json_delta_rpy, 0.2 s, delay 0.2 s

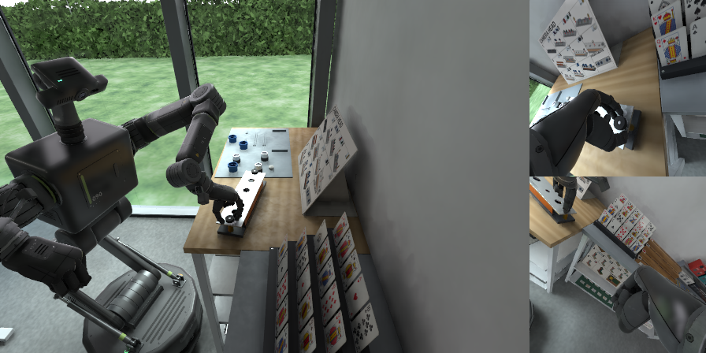R 344 -308 166, 0 0 -100, 94 33 0, 0, tips 21 44 80, 17 48 125, 6 43 74, -10 40 66, -22 39 59. L 501 67 69, 0 0 -100, -68 -73 0, 30, tips 15 -24 124, 24 -69 125, 6 -69 125, -10 -40 66, -21 -39 59. Base. Camera 837 -506 654, -29 78 -55, 94 33 -3

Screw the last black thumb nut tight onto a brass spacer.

{"left": {"position": {"x": 0.1, "y": 0.4, "z": -0.4}, "rotation": {"roll": 0.1, "pitch": 0.1, "yaw": -8.6}, "grip": 0.05, "thumb": {"thumb_x": 3.2, "thumb_y": -24.2, "thumb_z": -10.0}, "index": {"index_x": -2.0, "index_y": 12.2, "index_z": -4.4}, "middle": {"middle_x": -1.0, "middle_y": 12.3, "middle_z": -5.0}, "ring": {"ring_x": 0.1, "ring_y": -0.7, "ring_z": -2.0}, "little": {"little_x": 0.8, "little_y": 0.4, "little_z": -2.8}}}
